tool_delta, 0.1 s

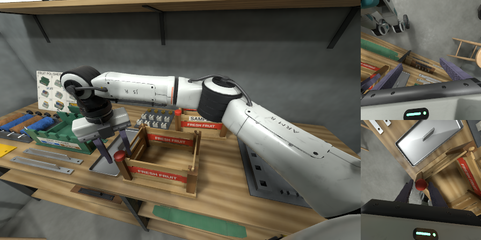R -215 352 265, 0 100 0, 84 0 55, 52. L -463 227 77, 0 100 0, -94 0 -34, 128. Base. Camera 524, 0 60 80, 100 0 0

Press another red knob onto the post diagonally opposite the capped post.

R500500500 L500500500 B500500500
